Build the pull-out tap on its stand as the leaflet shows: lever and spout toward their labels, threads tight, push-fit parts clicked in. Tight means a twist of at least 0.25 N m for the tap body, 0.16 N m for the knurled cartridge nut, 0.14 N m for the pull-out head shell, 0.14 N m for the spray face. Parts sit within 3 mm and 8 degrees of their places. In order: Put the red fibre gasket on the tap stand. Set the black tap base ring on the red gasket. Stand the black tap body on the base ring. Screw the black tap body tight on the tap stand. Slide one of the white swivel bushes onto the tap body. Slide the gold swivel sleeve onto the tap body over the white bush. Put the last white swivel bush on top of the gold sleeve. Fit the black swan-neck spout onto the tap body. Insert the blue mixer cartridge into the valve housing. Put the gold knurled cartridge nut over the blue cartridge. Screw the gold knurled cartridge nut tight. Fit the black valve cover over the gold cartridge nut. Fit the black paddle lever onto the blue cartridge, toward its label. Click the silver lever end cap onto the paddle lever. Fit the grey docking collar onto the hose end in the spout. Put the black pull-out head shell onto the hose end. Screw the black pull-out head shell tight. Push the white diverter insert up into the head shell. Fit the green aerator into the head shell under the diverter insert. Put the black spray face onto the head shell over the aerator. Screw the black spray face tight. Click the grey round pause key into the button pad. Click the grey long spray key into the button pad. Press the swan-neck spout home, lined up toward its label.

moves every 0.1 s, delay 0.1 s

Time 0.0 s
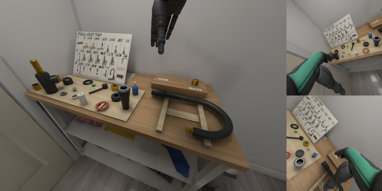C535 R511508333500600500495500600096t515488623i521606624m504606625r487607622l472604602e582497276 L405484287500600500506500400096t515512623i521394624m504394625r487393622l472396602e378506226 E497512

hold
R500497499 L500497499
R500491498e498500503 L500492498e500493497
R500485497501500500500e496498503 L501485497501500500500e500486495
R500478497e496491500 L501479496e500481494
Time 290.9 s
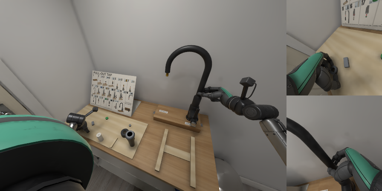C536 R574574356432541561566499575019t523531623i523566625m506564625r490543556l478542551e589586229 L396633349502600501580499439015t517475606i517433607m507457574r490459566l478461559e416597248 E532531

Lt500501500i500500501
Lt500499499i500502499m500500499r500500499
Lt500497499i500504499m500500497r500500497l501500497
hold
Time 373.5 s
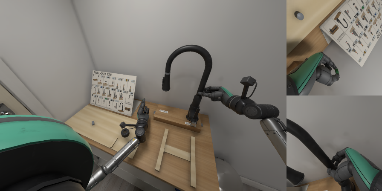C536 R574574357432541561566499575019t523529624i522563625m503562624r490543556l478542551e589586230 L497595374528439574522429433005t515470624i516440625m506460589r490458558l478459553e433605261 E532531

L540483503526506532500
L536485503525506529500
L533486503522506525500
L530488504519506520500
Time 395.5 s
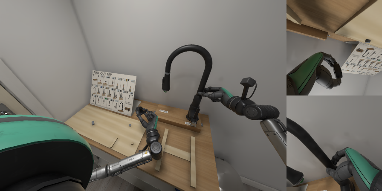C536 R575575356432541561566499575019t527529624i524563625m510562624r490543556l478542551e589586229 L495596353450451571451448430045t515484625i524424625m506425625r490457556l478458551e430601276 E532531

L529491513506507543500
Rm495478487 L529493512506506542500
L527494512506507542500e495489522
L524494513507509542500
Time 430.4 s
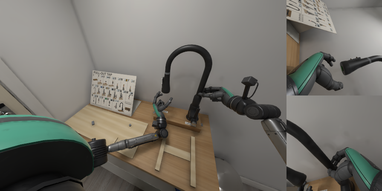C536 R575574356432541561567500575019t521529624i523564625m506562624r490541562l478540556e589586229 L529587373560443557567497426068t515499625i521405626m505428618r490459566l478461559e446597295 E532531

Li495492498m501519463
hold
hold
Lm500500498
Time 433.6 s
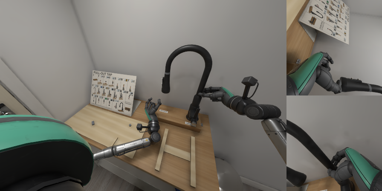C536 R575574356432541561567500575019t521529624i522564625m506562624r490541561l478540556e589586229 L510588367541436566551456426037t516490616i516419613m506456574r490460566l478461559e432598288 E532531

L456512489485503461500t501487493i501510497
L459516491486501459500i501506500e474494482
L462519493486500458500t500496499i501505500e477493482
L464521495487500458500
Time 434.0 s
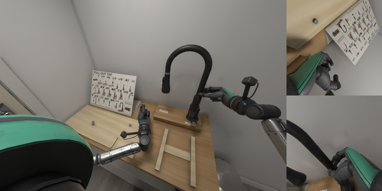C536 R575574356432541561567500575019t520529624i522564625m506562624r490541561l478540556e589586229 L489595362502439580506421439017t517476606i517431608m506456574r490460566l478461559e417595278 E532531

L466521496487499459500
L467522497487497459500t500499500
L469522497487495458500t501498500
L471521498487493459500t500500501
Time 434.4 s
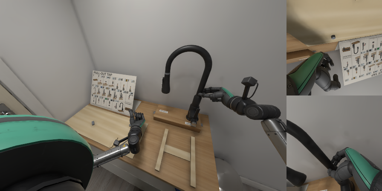C536 R575574356432541561567500575019t520529624i522564625m506562624r490541561l478540556e589586229 L476603360473460587465420452017t517476606i517432608m506456574r490460566l478461559e410592271 E532531

L473520498487491460500t500497499i500505498m500500499r500500499l501500499
L475518499487488460500t500499500i500501500m501500500r500500501l501500500
L477516499486485461500t500499500i500499500r500500501
L480512499486482463500m500500501l500500501
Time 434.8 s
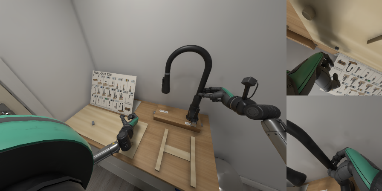C536 R575574356432541561567500575019t520529624i522564625m506562624r490541561l478540556e589586229 L464613359448500585430443457014t517474606i517434607m507456574r490460566l479461559e405590262 E532531

L484509499486480464500
L488507500486479465500
L493505500486478465500
L498503499485479465500
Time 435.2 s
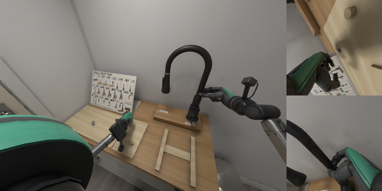C536 R575574356432541561567500575019t520529624i522564625m506562624r490541561l478540556e589586229 L458619357439551560423477441014t517474606i517432607m506456575r490460566l479461560e412595254 E532531

L503500499484481465500
L508498498483484466500
L512498498481486467500
L514499499481490469500
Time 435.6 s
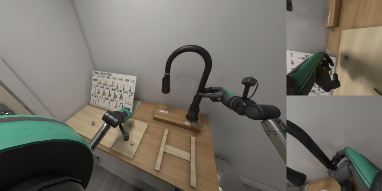C536 R575574356432541561567500575019t520529624i522564625m506562624r490541561l478540556e589586229 L462620355463588530433497426014t517474606i517432607m506456575r490460566l479461560e422601255 E532531

L515500500482493472500
L514503499484495477500
L512506499486496482500
L508512500490498487500
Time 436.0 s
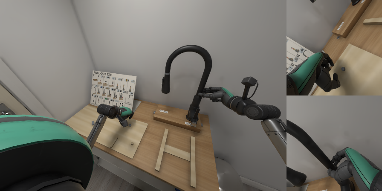C536 R575574356432541561567500575019t520529624i522564625m506562624r490541561l478540556e589586229 L469620353492599508438501421014t517474606i517432607m506456575r490460566l479461560e427603259 E532531

L505515501494499492500
L502511501497499497500
hold
hold
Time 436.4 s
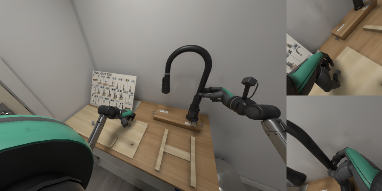C536 R575574356432541561567500575019t520529624i522564625m506562624r490541561l478540556e589586229 L471625353501600500440501420014t517474606i517432607m506456575r490460566l479461560e430604259 E532531

hold
hold
hold
L499502500
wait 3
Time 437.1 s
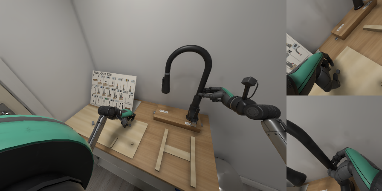C536 R575574356432541561567500575019t520529624i522564625m506562624r490541561l478540556e589586229 L471625352501600500440501420014t517474606i517432607m506456575r490460566l479461560e430604259 E532531

L500506502
L499511502499501499500
L499515502
L499515502
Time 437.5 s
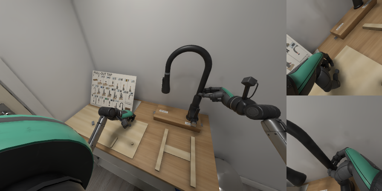C536 R575574356432541561567500575019t520529624i522564625m506562624r490541561l478540556e589586229 L471629353502600499439501421014t517474606i517432607m506456575r490460566l479461560e430604259 E532531

L500514501
L500511501
L500506501
hold
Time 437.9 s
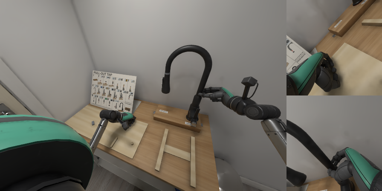C536 R575574356432541561567500575019t520529624i522564625m506562624r490541561l478540556e589586229 L471633353502600499439501421014t517474606i518432607m506456575r490460566l479461560e431604257 E532531

L499502501
hold
Lt501497500i500502501
Lt500495500i500504501
hold
L499502501499500501500t500497500i500505500
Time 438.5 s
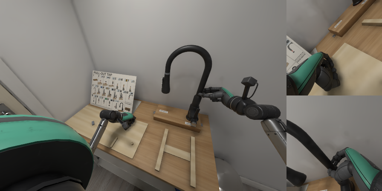C536 R575574356432541561567500575019t520529624i522564625m506562624r490541561l478540556e589586229 L471633353502600500439501421009t517470606i517434608m506456575r490460566l479461560e431604257 E532531

Li500505500
Lt500499500i500505500
Lt500498500i500505500
Lt500497500i500505500
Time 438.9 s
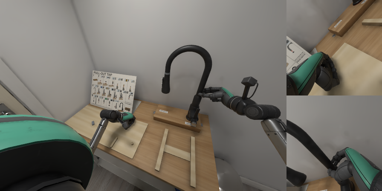C536 R575574356432541561567500575019t520529624i522564625m506562624r490541561l478540556e589586229 L471633353502600499439500421005t517468606i518439608m506456575r490460566l479461560e431604258 E532531

Lt500497500i500505500
Lt500501499i500501499m500500499r500500499
Lt501498498i501503498m500500497r500500497l500500498
Lt501497498i501504498l501500497
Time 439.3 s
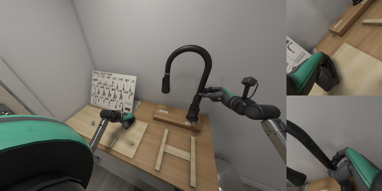C536 R575574356432541561567500575019t520529624i522564625m506562624r490541561l478540556e589586229 L471633353502600499439500421004t517468606i518440608m506456574r490460566l479461560e431604258 E532531

Lt501496498m500500497r500500497
Li500504499m500500497r500500497l501500497
Lt500497499i500505499m500500497r500500497
Lm500500497r500500497l500500498
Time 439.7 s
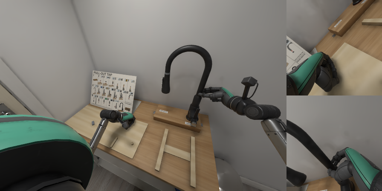C536 R575574356432541561567500575019t520529624i522564625m506562624r490541561l478540556e589586229 L471633353502600499439500421003t518466605i518441607m506456569r490460561l479461555e431604258 E532531

Lt500496499m500500497r500500497l500500498
hold
Li501505498m500500497r500499497l500499498
hold
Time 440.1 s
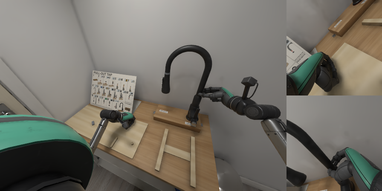C536 R575574356432541561567500575019t520529624i522564625m506562624r490541561l478540556e589586229 L471633353502600499439500421003t518466606i518441608m506456566r490460558l479460553e431604258 E532531

hold
L499500500m500499498r499499499l500499499
L499497500
L499494501
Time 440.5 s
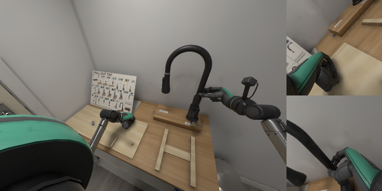C536 R575574356432541561567500575019t520529624i522564625m506562624r490541561l478540556e589586229 L471632353501600499439500421003t518466606i518441608m506456563r490459557l478459552e430604258 E532531

L500491502r500498499l500499499
L500488502e502501504
L500488501e502501504
L499493501e501501502
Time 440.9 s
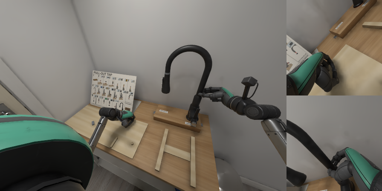C536 R575574356432541561567500575019t520529624i522564625m506562624r490541561l478540556e589586229 L471627353501600499439500421003t518466606i518441608m506455563r490457556l478458551e431604259 E532531

L499497501
hold
hold
L503493502505502496500t501495497i501506497
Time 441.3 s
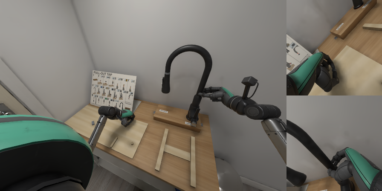C536 R575574356432541561567500575019t520529624i522564625m506562624r490541561l478540556e589586229 L471626353501600499439500421003t518466606i518441608m506455563r490457556l478458551e431604259 E532531

L506486503511504491500t501492496i502508496e492497488
L510484504516506486500t501491496i502509496e486494482
L513484506518508483500t501490496
L516481508519512478500i501509495
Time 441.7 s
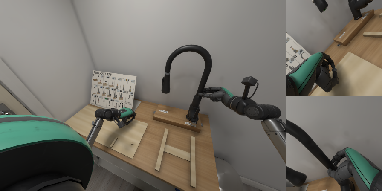C536 R575574356432541561567500575019t520529624i522564625m506562624r490541561l478540556e589586229 L475621355516598515436522427003t518466606i519442608m506455563r490457556l478458551e428603255 E532531

L519476511519515474500
L523467516512518470500
L526458520503521467500
L528453522495522467500
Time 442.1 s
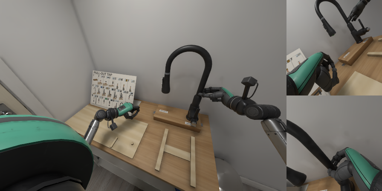C536 R575574356432541561567500575019t520529624i522564625m506562624r490541561l478540556e589586229 L487606361561576524439564452003t518466606i519441608m506455563r490457556l478458551e427603260 E532531

L529452522489520468500
L532452522486518471500
L534454522485517473500
L535456522485515476500
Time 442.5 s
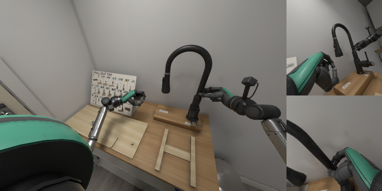C536 R575574356432541561567500575019t520529624i522564625m506562624r490541561l478540556e589586229 L499587367587548496455577455003t518466606i519441608m506455563r490457556l478458551e434602278 E532531

L534459522484513478500
L531463521483511481500
L528467520484509484500
L525473516485507487500
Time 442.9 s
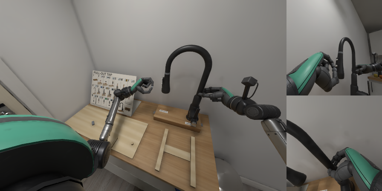C536 R575574356432541561567500575019t520529624i522564625m506562624r490541561l478540556e589586229 L514567376594513469470576443003t518466606i519441608m506455563r490457556l478458551e450596298 E532531

L523479512487505490500
L519487506491503494500
L516493501495502497500
L509498500
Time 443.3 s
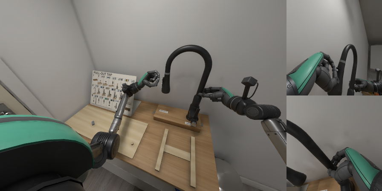C536 R575574356432541561567500575019t520529624i522564625m506562624r490541561l478540556e589586229 L522560378593500462474571435003t518466606i519441608m506455563r490457556l478458551e457593301 E532531

hold
hold
hold
L500501501500498502500
L500502500501497504500
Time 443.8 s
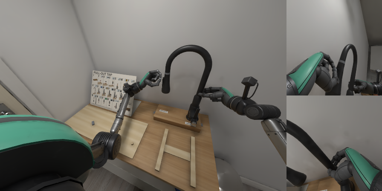C536 R575574356432541561567500575019t520529624i522564625m506562624r490541561l478540556e589586229 L524559378593499462474571434003t518466606i519441608m506455563r490457556l478458551e458593301 E532531

L499502500502497504500
L499502501501498503500
L501501501
L503500500
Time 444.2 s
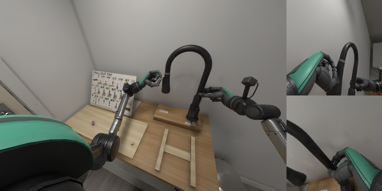C536 R575574356432541561567500575019t520529624i522564625m506562624r490541561l478540556e589586229 L524560378594504466473570434003t518466606i519441608m506455563r490457556l478458551e456594300 E532531

L504500499
L504501499
L505501499
Rt502512497i500494498m499497499
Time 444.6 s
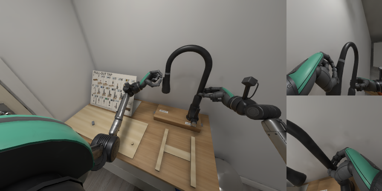C536 R575574356432541561567500575019t520529624i522564625m506562624r490541561l478540556e589586229 L525560377594504466473570434003t518466606i519442607m506455563r490457556l478458551e457594300 E532531

Rt503514496i499493498m499496498
hold
Rt504516495i499492498m500495498l500500499
hold
Rt505518494i500491497m500494498
L501501500
L499501501
L497501502
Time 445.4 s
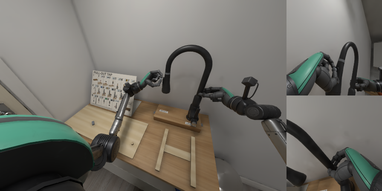C536 R575574356432541561567500575018t521529624i523564625m506561624r490541561l478540555e589586229 L525560377594504466473570434002t518466606i519442607m506455563r490457556l478458551e457594300 E532531

L496501503
L497500503
L498499503
L499500503
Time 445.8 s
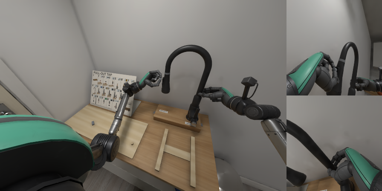C536 R575574356432541561567500575018t521529624i523563625m506561624r490541561l478540555e589586229 L524560378594504466473570434002t518466606i519442608m506455563r490457556l478458551e456594300 E532531

hold
hold
hold
L500500502499502496500
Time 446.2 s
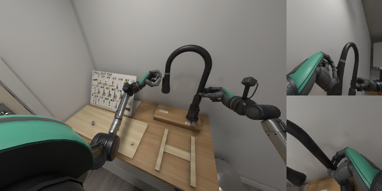C536 R575574356432541561567500575018t521529624i523563625m506561624r490541561l478540555e589586229 L524560378594504466473570434002t518466606i519442608m506455563r490457556l478458551e456594301 E532531

L500501502497504492500
L500502501497505491500
L500501501497505492500
L500500501498503495500
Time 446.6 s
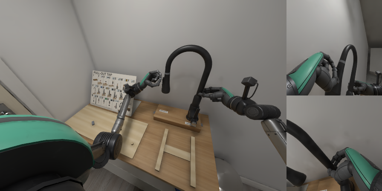C536 R575574356432541561567500575018t521529624i523563625m506561624r490541561l478540555e589586229 L524559378591493460476571433002t518466606i519442608m506455563r490457556l478458551e460593302 E532531

hold
hold
L499501502
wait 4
L501501501
L503501500
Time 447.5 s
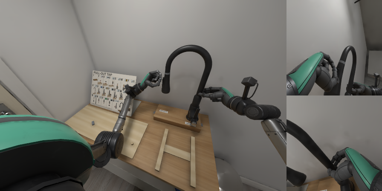C536 R575574356432541561567500575018t521529624i523563625m506561624r490541561l478540555e589586229 L524559378591491459477571433002t518466606i519442608m506455563r490457556l478458551e461592302 E532531

L504501500e496500501
L503501500t502491495e494500501
L502501500e494500501
L502501500e495500501
